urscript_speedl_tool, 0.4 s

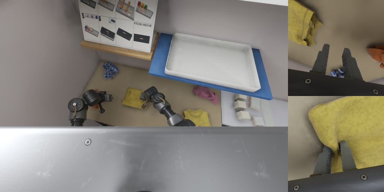R 11 838 368, -17 97 17, -96 -20 18, 18. L -255 742 346, 17 89 41, -99 16 7, 26. Base. Head 0 64. Camera 1617, 0 90 44, 100 0 0

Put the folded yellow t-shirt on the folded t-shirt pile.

speedl(in_tool([-0.002, 0.004, 0.002, -0.01, 0.00, 0.00]), a=5) # right
rq_move(226) # right
speedl(in_tool([0.000, 0.000, 0.000, 0.00, 0.00, 0.00]), a=5) # left
rq_move(194) # left
set_base([0.000, 0.000, 0.000])
set_head([0.00, 0.00])
